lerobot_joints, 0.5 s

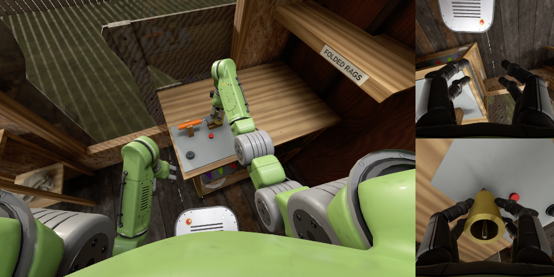R joints -9 15 56 35 131 134 -11, 593 -116 887, 0 0 -100, -87 50 0, 34, tips 19 -25 146, 18 25 146, -18 26 146, -18 -27 146. L joints -11 -56 65 108 108 162 29, 290 157 877, 0 0 -100, 0 100 0, 58, tips 18 37 147, 18 -37 147, -18 -37 147, -18 37 147. Torso joints 689. Base. Camera 99 -6 1518, 49 -5 -87, -10 -100 0
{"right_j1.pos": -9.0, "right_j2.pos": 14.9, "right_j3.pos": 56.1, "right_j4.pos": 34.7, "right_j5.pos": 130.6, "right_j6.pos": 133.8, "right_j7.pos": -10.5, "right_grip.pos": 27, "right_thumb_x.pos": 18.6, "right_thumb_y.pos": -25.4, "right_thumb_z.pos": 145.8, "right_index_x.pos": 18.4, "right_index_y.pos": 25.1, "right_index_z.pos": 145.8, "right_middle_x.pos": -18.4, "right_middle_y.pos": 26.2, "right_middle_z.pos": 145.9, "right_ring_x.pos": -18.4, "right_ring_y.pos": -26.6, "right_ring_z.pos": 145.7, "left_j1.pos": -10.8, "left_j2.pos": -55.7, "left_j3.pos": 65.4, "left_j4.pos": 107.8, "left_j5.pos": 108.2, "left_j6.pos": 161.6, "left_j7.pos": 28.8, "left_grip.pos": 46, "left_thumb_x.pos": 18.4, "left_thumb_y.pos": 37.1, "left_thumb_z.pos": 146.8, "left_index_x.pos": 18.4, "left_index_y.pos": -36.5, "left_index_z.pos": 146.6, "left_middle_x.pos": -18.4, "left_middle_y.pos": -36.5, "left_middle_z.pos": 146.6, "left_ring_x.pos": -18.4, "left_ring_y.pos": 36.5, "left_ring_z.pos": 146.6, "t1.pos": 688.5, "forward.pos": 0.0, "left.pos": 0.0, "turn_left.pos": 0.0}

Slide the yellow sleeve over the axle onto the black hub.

{"right_j1.pos": -8.9, "right_j2.pos": 14.9, "right_j3.pos": 55.1, "right_j4.pos": 35.1, "right_j5.pos": 131.3, "right_j6.pos": 132.7, "right_j7.pos": -9.9, "right_grip.pos": 29, "right_thumb_x.pos": 18.7, "right_thumb_y.pos": -26.5, "right_thumb_z.pos": 145.8, "right_index_x.pos": 18.4, "right_index_y.pos": 26.1, "right_index_z.pos": 145.8, "right_middle_x.pos": -18.4, "right_middle_y.pos": 27.3, "right_middle_z.pos": 145.9, "right_ring_x.pos": -18.4, "right_ring_y.pos": -27.7, "right_ring_z.pos": 145.8, "left_j1.pos": -10.8, "left_j2.pos": -55.7, "left_j3.pos": 65.4, "left_j4.pos": 107.8, "left_j5.pos": 108.2, "left_j6.pos": 161.6, "left_j7.pos": 28.9, "left_grip.pos": 46, "left_thumb_x.pos": 18.4, "left_thumb_y.pos": 37.4, "left_thumb_z.pos": 146.8, "left_index_x.pos": 18.4, "left_index_y.pos": -36.6, "left_index_z.pos": 147.0, "left_middle_x.pos": -18.4, "left_middle_y.pos": -36.6, "left_middle_z.pos": 147.0, "left_ring_x.pos": -18.4, "left_ring_y.pos": 36.6, "left_ring_z.pos": 147.0, "t1.pos": 688.5, "forward.pos": 0.0, "left.pos": 0.0, "turn_left.pos": 0.0}
